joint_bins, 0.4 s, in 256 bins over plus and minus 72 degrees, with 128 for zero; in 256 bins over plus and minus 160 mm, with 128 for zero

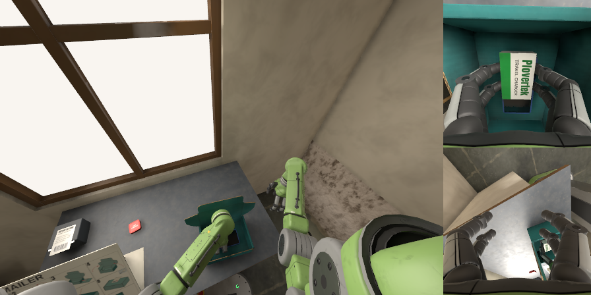R joints 26 -15 63 52 62 -140 -136, 425 -331 145, -9 20 -98, -96 23 14, 82, tips 18 -49 147, 18 49 147, -18 49 146, -18 -49 146. L joints -47 -22 43 68 34 -113 -91, 308 -22 31, -1 9 -100, 100 9 0, 49, tips 18 32 147, 18 -32 146, -18 -32 146, -18 32 146. Torso joints 822. Base. Camera 113 -13 891, 70 -10 -71, -14 -99 0

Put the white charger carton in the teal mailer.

128 128 128 128 128 128 128 167 128 128 128 128 128 128 128 128 128 128 128 128 128 128 128 128 128 128 128 109 128 142 131 128 108 133 128 108 133 128 148 133 128 128 128 128
